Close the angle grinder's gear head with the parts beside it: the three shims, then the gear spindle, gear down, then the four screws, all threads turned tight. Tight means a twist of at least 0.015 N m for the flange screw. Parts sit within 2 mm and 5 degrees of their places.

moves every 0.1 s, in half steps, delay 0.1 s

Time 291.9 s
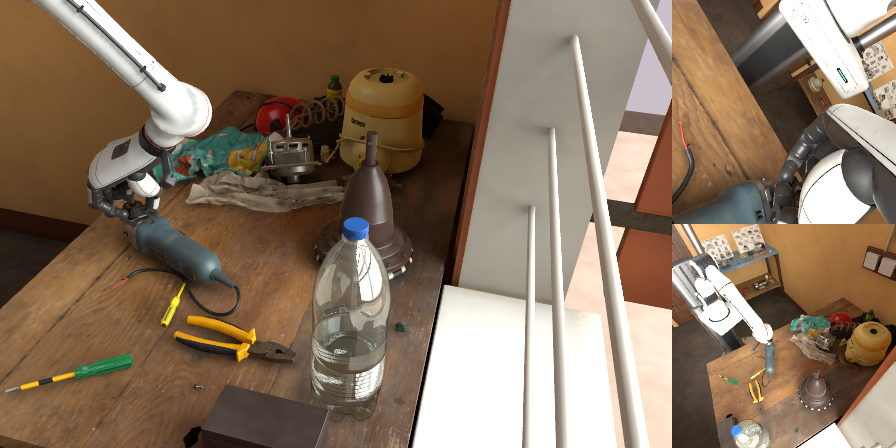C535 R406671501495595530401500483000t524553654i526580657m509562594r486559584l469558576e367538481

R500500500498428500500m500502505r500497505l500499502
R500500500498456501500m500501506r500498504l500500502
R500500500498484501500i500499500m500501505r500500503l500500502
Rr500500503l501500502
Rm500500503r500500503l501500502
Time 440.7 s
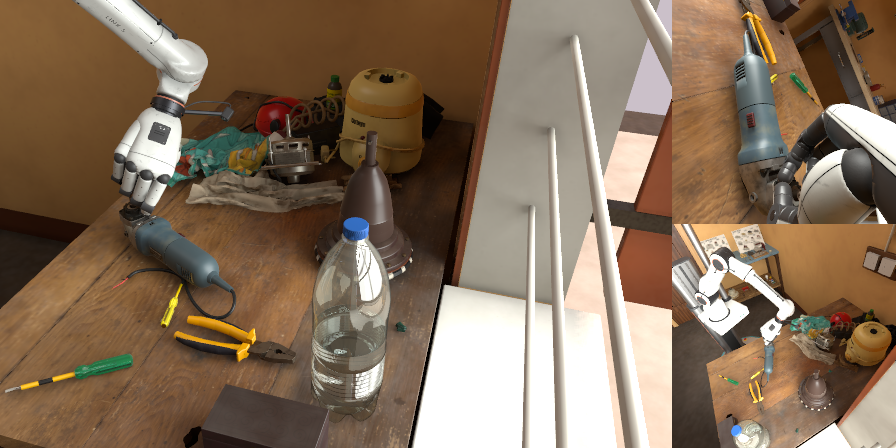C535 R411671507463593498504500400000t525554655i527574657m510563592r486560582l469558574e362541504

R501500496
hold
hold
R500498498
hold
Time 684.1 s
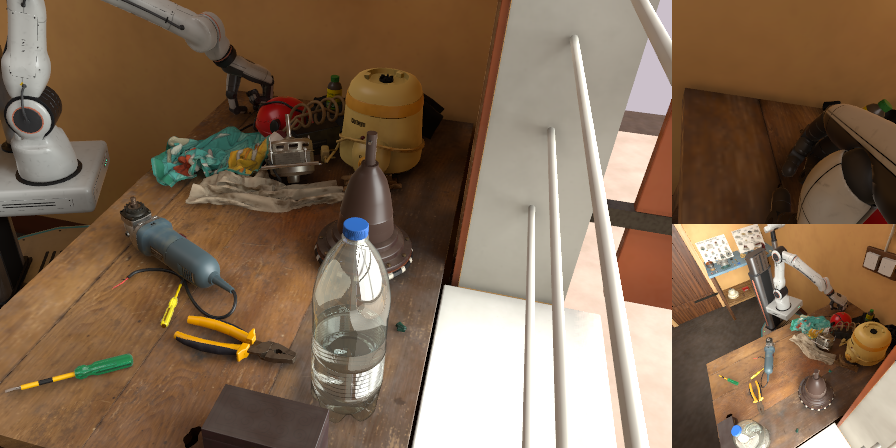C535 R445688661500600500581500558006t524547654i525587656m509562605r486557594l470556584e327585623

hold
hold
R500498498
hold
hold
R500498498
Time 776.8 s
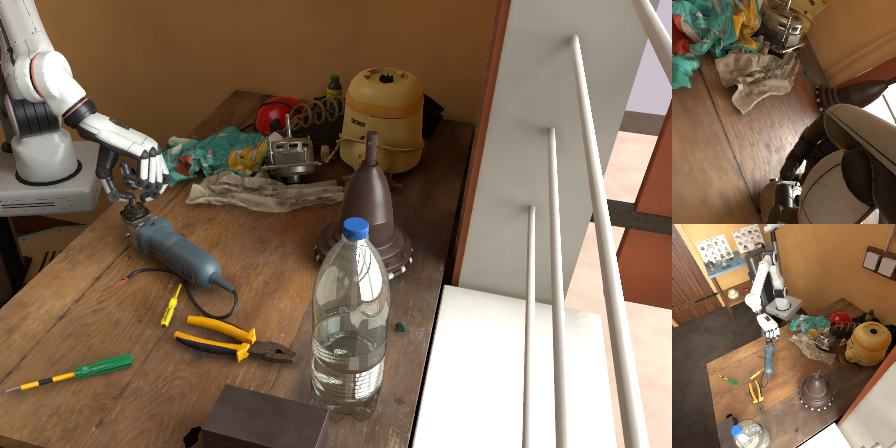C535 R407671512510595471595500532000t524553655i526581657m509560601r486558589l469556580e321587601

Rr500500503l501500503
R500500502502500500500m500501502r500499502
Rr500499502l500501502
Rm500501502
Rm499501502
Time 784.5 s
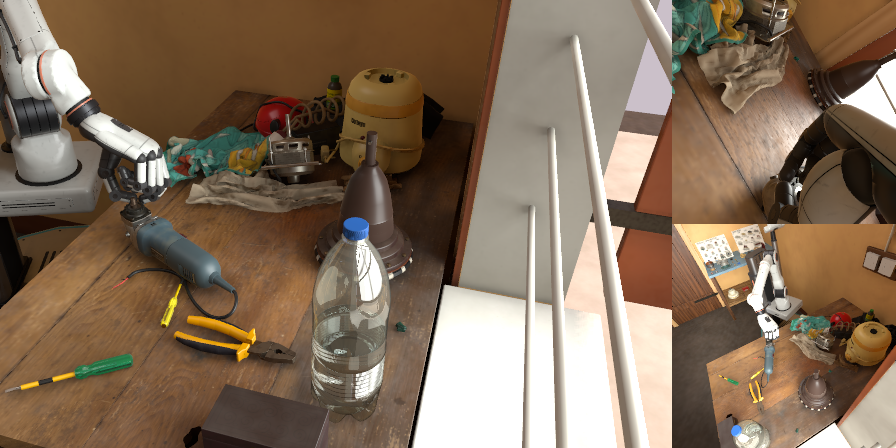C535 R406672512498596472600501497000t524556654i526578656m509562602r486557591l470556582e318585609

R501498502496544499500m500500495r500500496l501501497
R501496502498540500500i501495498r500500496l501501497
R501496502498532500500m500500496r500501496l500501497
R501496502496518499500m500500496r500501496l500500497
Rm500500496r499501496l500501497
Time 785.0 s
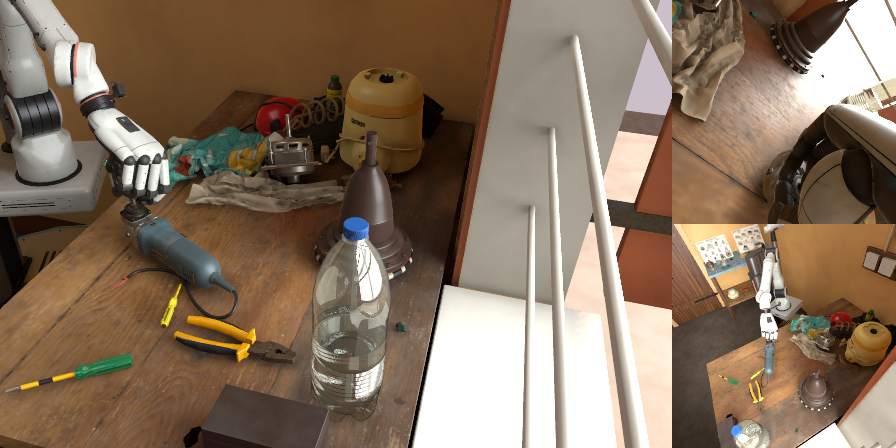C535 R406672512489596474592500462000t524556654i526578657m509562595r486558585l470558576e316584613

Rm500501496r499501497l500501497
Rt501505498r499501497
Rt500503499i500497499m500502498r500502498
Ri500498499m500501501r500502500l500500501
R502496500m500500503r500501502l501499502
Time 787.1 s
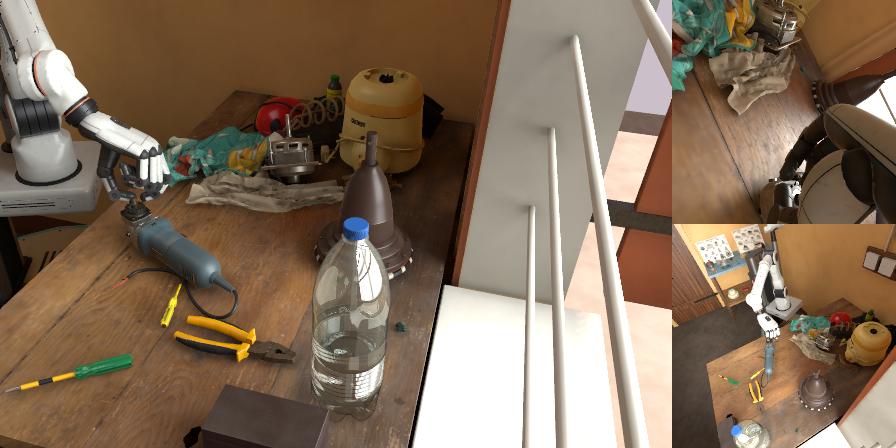C535 R407671512508595471596500528000t524553655i526581657m509562598r486559590l470555582e321586602

R498502500504484501500m500500503r500499502l500500502
Rm500500503l501500502
Rm500500503r500499501
Rm500500503r500499501
Rm500500503r500499501
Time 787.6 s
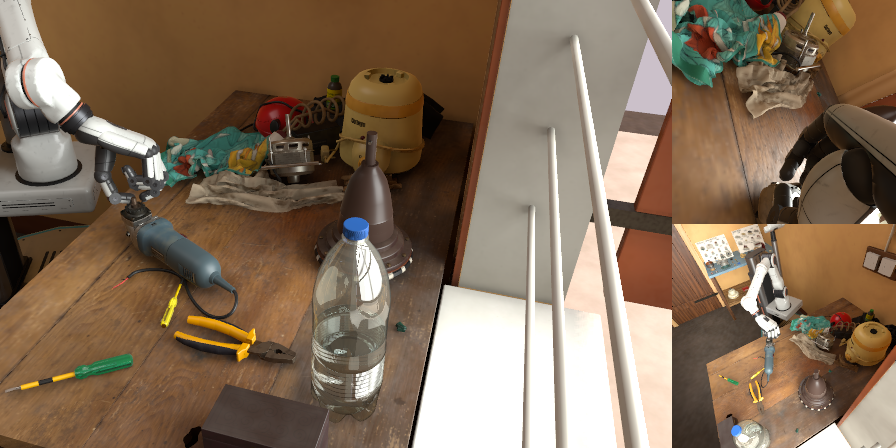C535 R407671512512596473591500541000t524553655i526581657m509562603r486558593l470555584e322587599

hold
R500500502
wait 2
R500500500
hold
Rt500505499i500495500
R500498502500502500500t500505500
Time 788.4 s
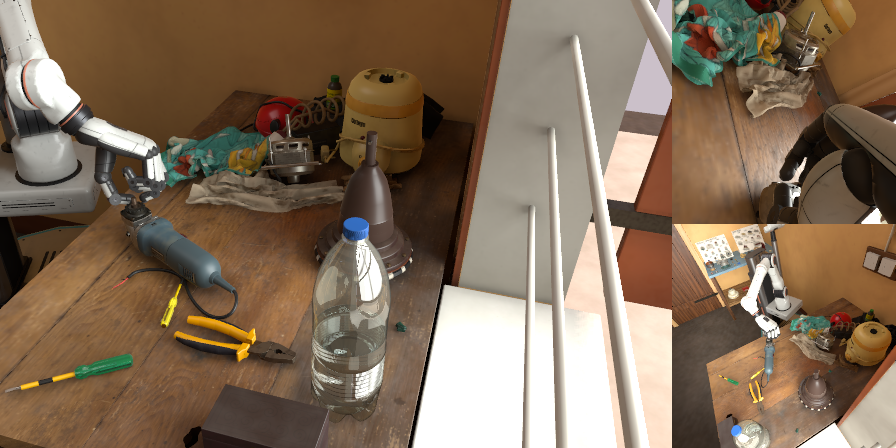C535 R407671512512596474591500540000t525554655i526579657m509562605r486557594l470555585e322587599

R500498502500516500500t500505500i500495500
R501498502500542500500t500500499i500499499
R501500502498560500500t501502498i501497498m500500498r500500498l500500499
R501500502498560500500i501496497m500500496r500500496l500500497
R501498502498554501500t501503498m500500495r500500496l501500496
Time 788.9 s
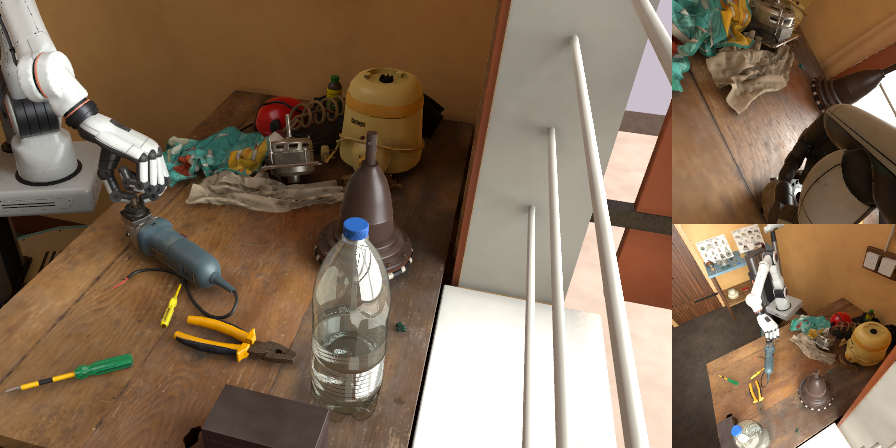C535 R406672512501596472600500503000t525556654i526577657m509562603r486557592l470555583e319585607

R501498502498548501500m500500495r500500496l501501496
R501498502496544499500t501504498i501496498m500500495r500500496l501501496
R501496502496540499500t501505498i501495498m500500496r500501496l500501497
R501496502496534499500m500500496r500501496l500501497
R502496500498520500500i501494497m500500496r500501496l500501497
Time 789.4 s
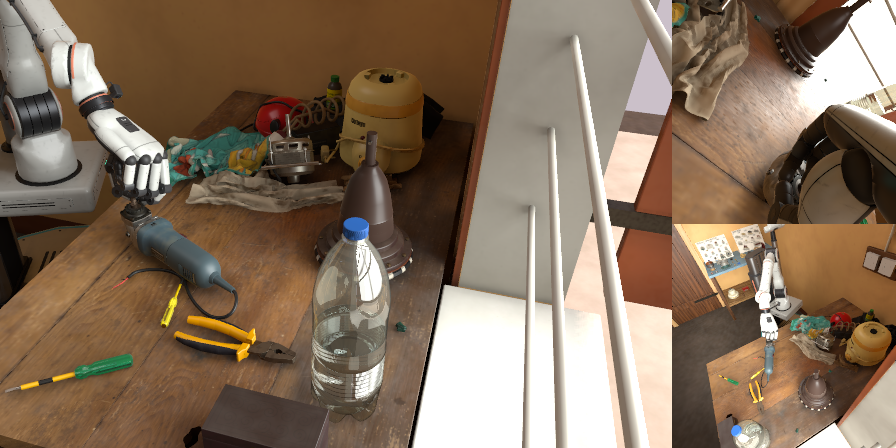C535 R406672512489596474593500463000t525556654i527577657m509562596r486558585l470557577e316584613

Rm500500496r500501496l500501497
Ri500495497m500501496l500501497
Ri500496497m500501497r499501497
Rt500503499i500497499m500500499r500501499
R500498502498498500500t500501500i501499500m500499501r500500501l500500501
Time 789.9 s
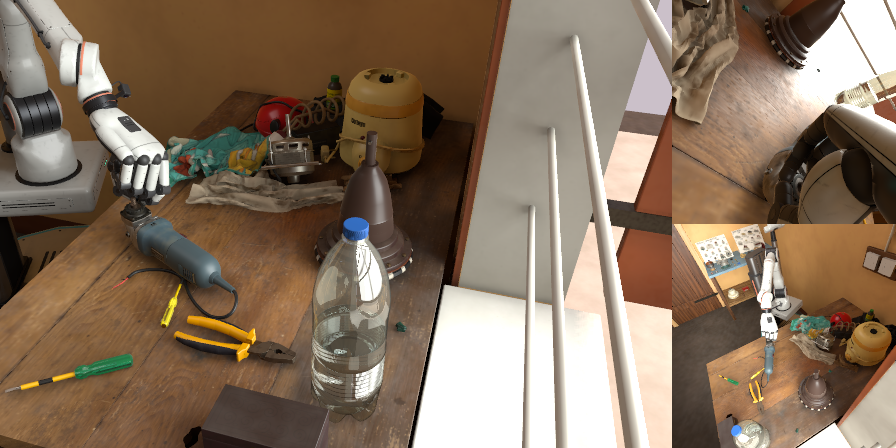C535 R406672512489596474592500461000t525556655i526577657m509563590r486559581l469558573e316584613

R500498502500492500500t500499500i500501500m500499502
R500500502500476500500t500498500i500502500
R498500501500464500500i500502500
R498500501502460500500i500502500m500500505r500499503l501498503
R496500499502456500500m500500509r500499506l501498504
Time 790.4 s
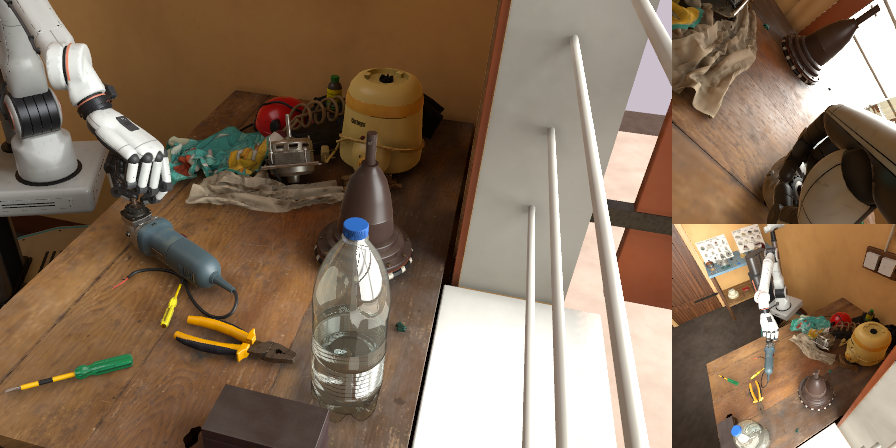C535 R406671512495596471599501483000t524554655i526579657m509562593r486558583l469558575e317584611

R498500501502450499500m499500509l500499503
R498498501502446499500m499500507l500500502
R498500500502440499500r500500503l500500502
R496502499502440499500m500500503l501500502
R498502500504462499500r500500503l500500502
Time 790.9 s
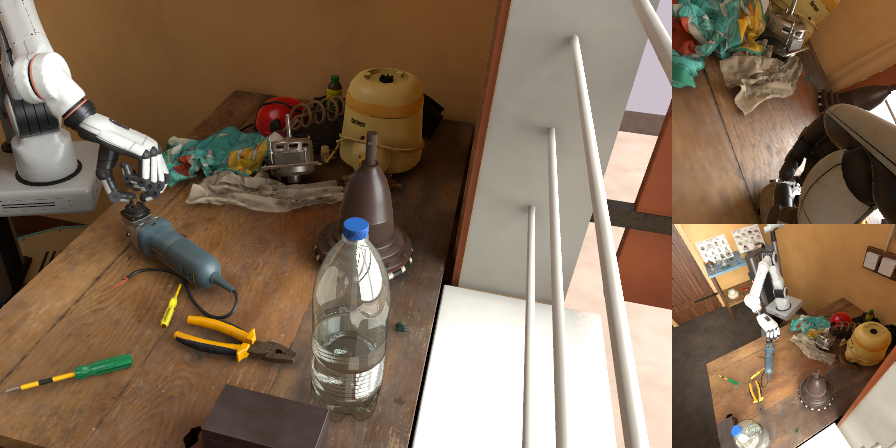C535 R407671512511595471593500536000t524553655i526580657m509561604r486557590l469556580e321587601

R500500500504486501500r500500503l500500502
Rr499500503l500500502
Rl501500502
Rt500503500i500496500l501499503
R498500501500502500500t500505500i500494500r500500501
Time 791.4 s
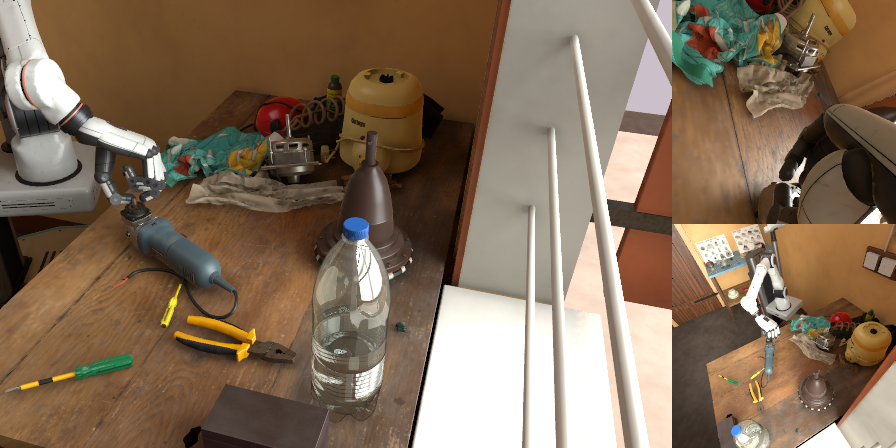C535 R407671512512596473591500541000t525554655i526579657m509561605r486557593l470556583e322587598

R500500502500508500500
R501498502500532500500t500500499i500498499
R501500502500556500500t500502498i501497497m500500499r500500498l500500499
R501500502498560501500t501504497i501496497m500500496r500500496l501501497
R501498502498556501500m500500495r500500496l501501496
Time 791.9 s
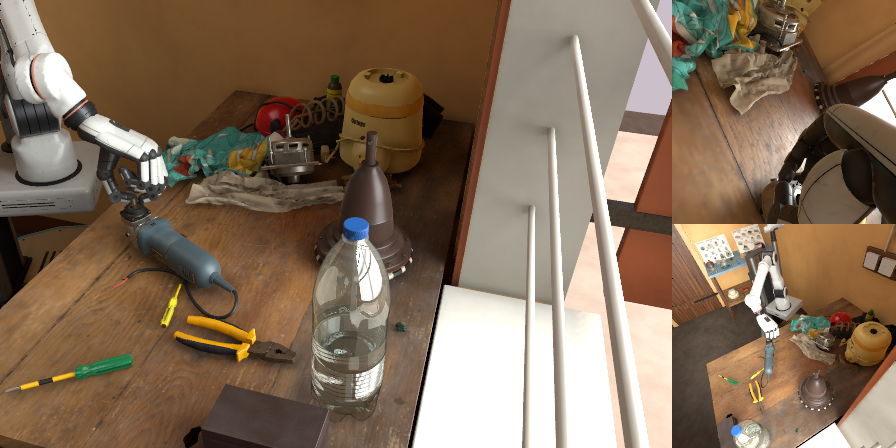C535 R407672512502596472600501508000t524556654i527576657m509562603r486557592l470556583e319585606

R501496502498552500500t501505498i501495498m500500495r500500496l501501496
R501496502496546499500m500500495r500500496l501501496
R501496502496542499500t501506497m500500496r500501496l501501497
R502496500496540499500t501503498i500497498m500500496r500501496l500501497
R502496500496526499500
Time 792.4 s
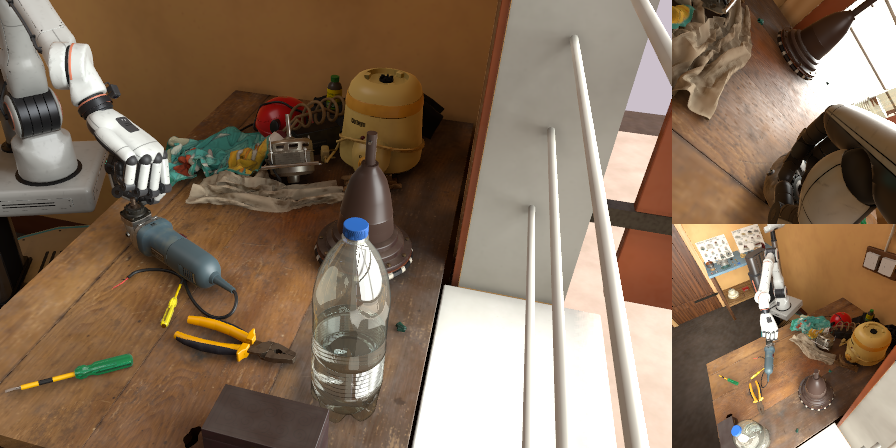C535 R406672512490596474593500464000t524556654i527576657m509562596r486558586l470558577e317584613

Rm500501498r500502498
hold
hold
R500496502500498500500i500498499m500500501
R500496502500494500500t500502499i500499499
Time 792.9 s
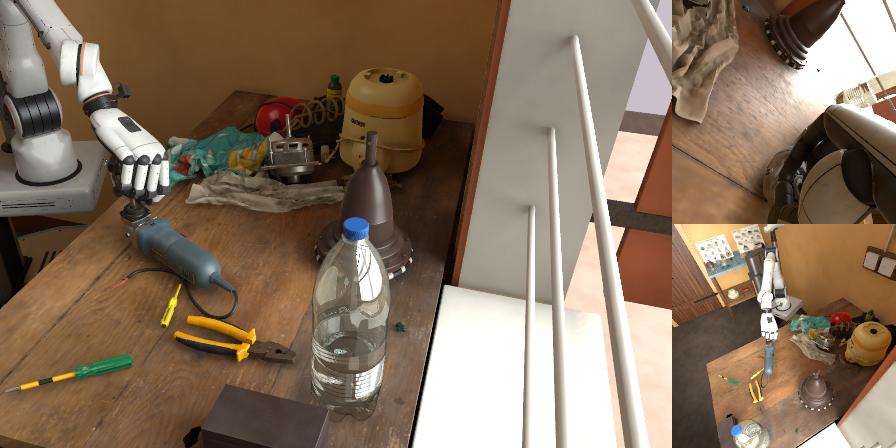C535 R406672512489596473592500461000t524556654i527576657m509563594r486559584l469558576e316584613

R498496501500480500500t500499500i500501500m500499500
R498496501500466500500m500500499
R498498500500460500500t500498500i500502500
R498498500502456500500
R498498501502450500500
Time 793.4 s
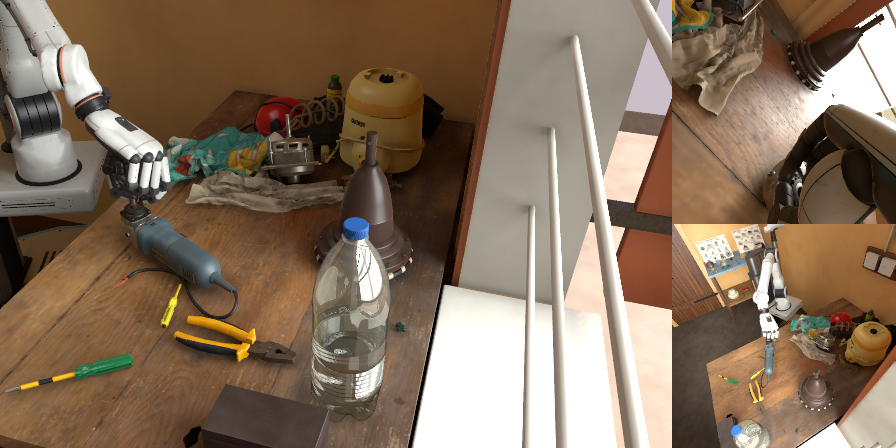C535 R406671512497595470600501490000t524554654i526578657m509562593r486559584l469558576e317585610

R498500501502446499500i499502500m500499504r500499503l500499502
R496500499502440499500m500497506l500500504
R496502499504444499500m500497506l500500504
R498502500504466499500m500499505r500500503l500500504
hold
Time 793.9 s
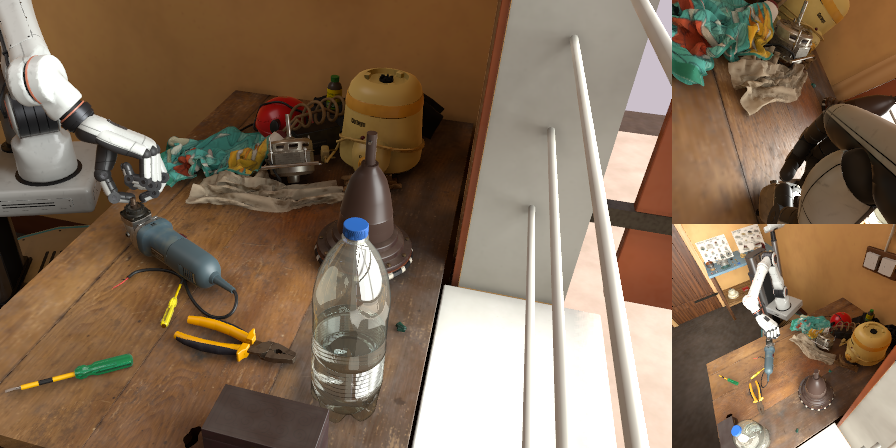C535 R407671512511595472593500537000t524553654i526580657m509559600r486558588l469557581e321587600

Rm500501502r499500503
Rm500501502r499500503l501499501
R500500502t500504500i501496500m499502504r500499504l501498503
R500500502500502502500t500505500i501495500
R500500502500512502500i501494500
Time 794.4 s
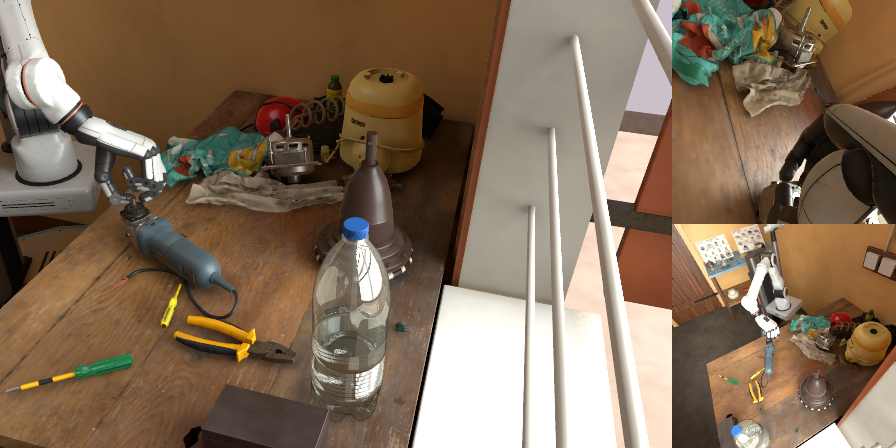C535 R407671512511596473593500537000t524556655i526578657m509561605r486557593l470555585e322587600

R501498502500536500500t500500499i500498499
R501500502500554500500t501502498i500497497m500501498r500500498l501501498
R501500502498558500500t501505497i500495496m500500495r500500496l501501496
R501498502498554500500i501495497r500500496
R501498502498550500500m500500495r500500496l501501496
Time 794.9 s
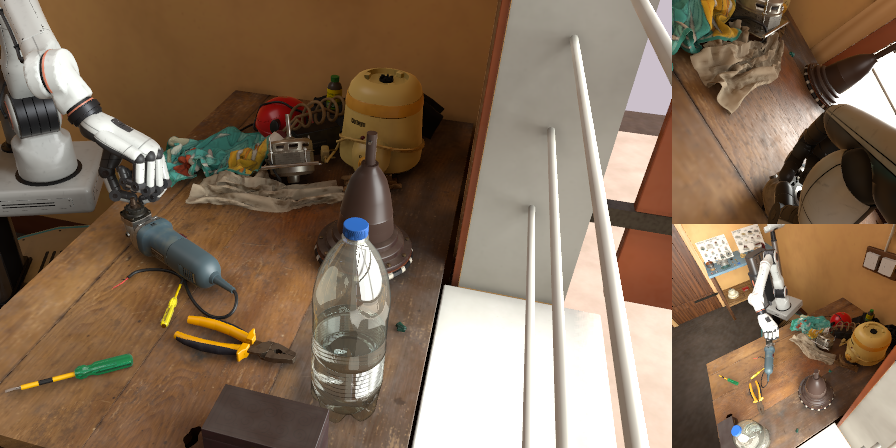C535 R406672512497596472600500493000t524556654i526577657m509561601r486557590l470556582e318585609

R501498502496544501500m500500496r500500496l501501496
R501498502496542501500m500500496r500501496
R501496502498534500500m500500496r500501496l500501497
R502496500498518500500m500500496r499501496l500501497
Rm500500496r499501496l500501497
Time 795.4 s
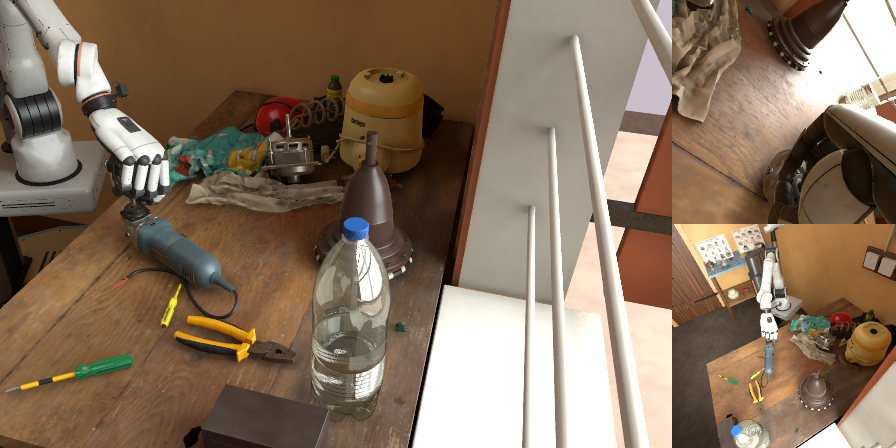C535 R406672512488596475592501460000t524556654i527577657m509562594r486558584l470558576e317584613

Rm500501496r499501497l500501497
Ri500496498r500502497l500501497
Rt501503499i500498499m500500499r500501499l500500499
R500498502500498500500t500501500i500499500m500499502r500499501l500499501
R500498502500490500500t500499500i500501500r500499502
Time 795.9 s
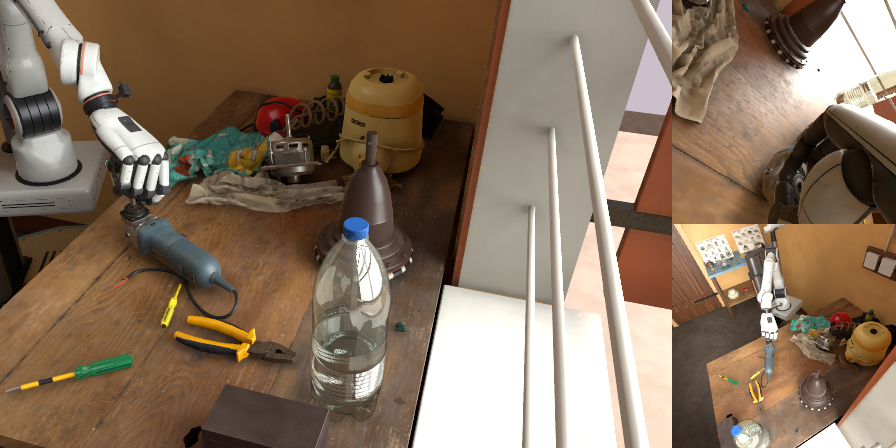C535 R406672512488596474592500461000t524556655i526577657m509562591r486559581l469559573e316584613

R498498501500474500500t500498500i500502500l501500502
R498500501500462500500l501500501
R498500501502458500500i500502500m500500503r500499503l501500502
R498500501502454499500m500500507r500500505l500499502
R498502501502450499500m500500505r500499505l501496505
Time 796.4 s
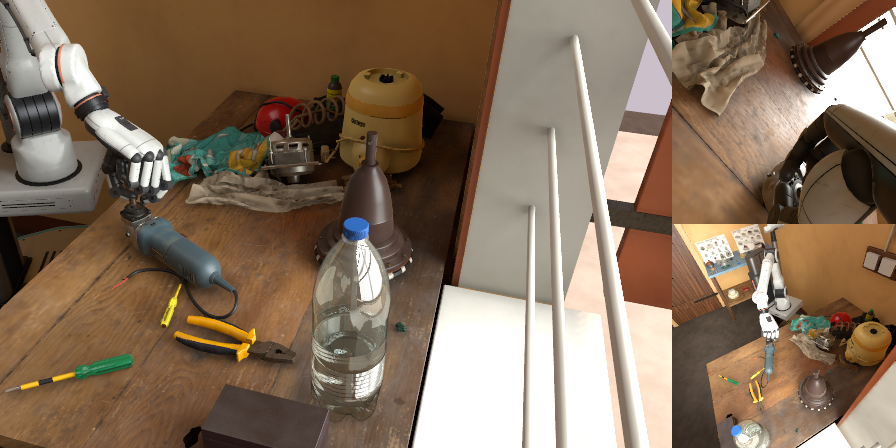C535 R406671512497596471600501494000t524554655i526580657m509561596r486558585l469558576e317585610

R496500501502444499500m500500503l501497505
R496500501502436499500m500500503r500500503
R498500500502448499500m500500503r500500503l501500503
R499502498504474501500m500500503r500500503
Rm500500503r500500503l500500502
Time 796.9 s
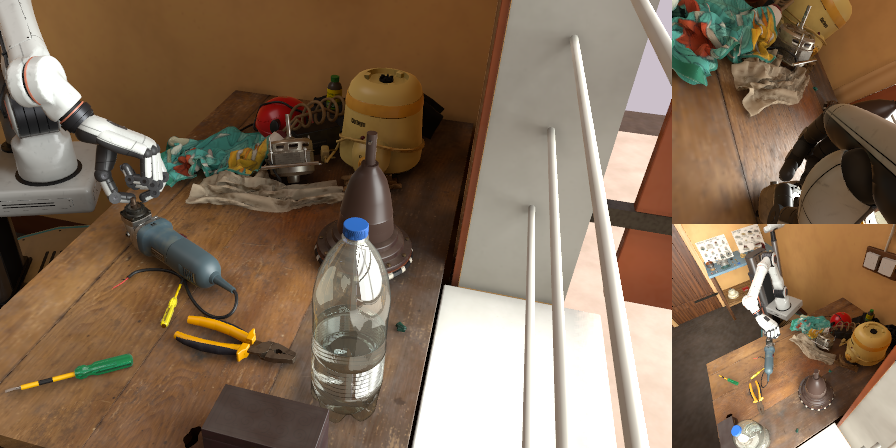C535 R407671512511595472592500538000t524554655i526580657m509561601r486557591l470555582e322587600

Rm500500503r500500503l500501502
Rm500501503
R500498502500502500500t500505500i500494499
R500498502500504500500
R501500502500518500500t500505500
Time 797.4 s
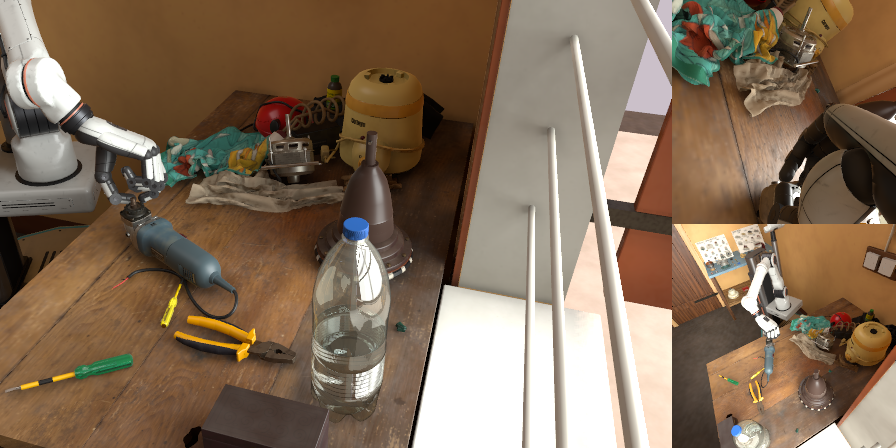C535 R407671512510596473593500537000t524556655i526577657m509562605r486557594l470555584e322587600

R501500502500544500500t500501498i500498498
R501500502498558500500t501503497i501496497m500500497r500500497l500500498
R501500502498554500500t501505496i501494496m500500495r500500496l501500496
R501498502498552500500r500500496l501501496
R501496502498546501500t501505498m500500495r500500496l501501496
